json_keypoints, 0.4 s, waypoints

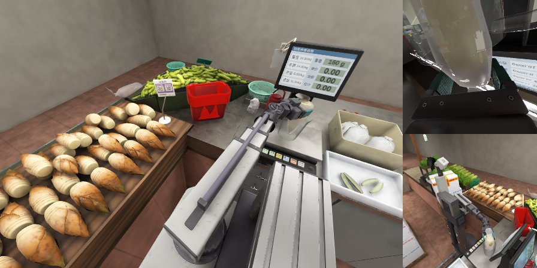R -154 -665 296, -64 -76 -11, 75 -65 9, 75. Base. Head -62 46. Camera -7 98 729, 33 -62 -71, -88 -47 0
{"arm": {"points": [-76.9, -574.6, 309.5, -190.0, -634.3, 291.8, -118.6, -696.5, 300.5]}, "base": [0.0, 0.0, 0.000], "head": [-1.086, 0.796]}

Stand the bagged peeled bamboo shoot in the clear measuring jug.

{"arm": {"points": [-76.7, -573.9, 299.7, -187.3, -635.8, 282.7, -120.8, -693.7, 290.8]}, "base": [-0.1, 0.0, 0.000], "head": [-1.084, 0.795]}
